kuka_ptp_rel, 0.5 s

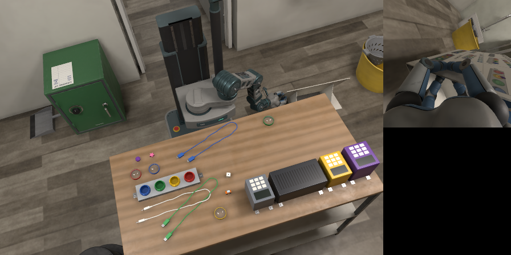R joints -77 -42 119 63 24 -66 101, -72 617 274, -30 87 -39, 88 41 24, 4, tips 0 -10 156, 9 0 157, 0 13 156, -11 0 155. Torso joints 302. Base. Camera 1169 -155 2186, -53 4 -84, 26 96 -12

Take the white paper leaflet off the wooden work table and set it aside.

PTP_REL {A1 -0.15, A2 0.06, A3 0.04, A4 0.07, A5 0.30, A6 -0.05, A7 0.32}
GRIP(0.0)
SET_torso({t1 -50.0})
